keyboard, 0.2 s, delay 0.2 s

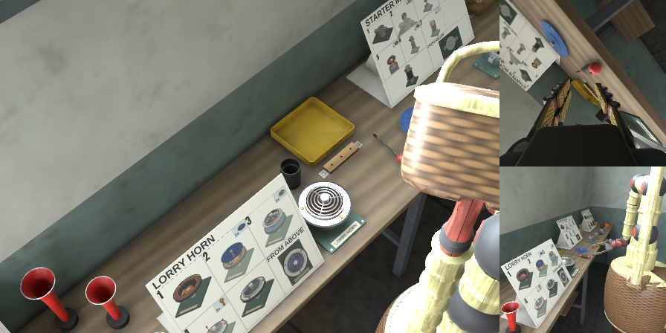R 394 1463 991, -51 46 72, -27 71 -65, 54. Base. Camera 1552, -6 82 58, 100 7 0

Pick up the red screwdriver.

> d5 f12 s6 k2 e4 j16
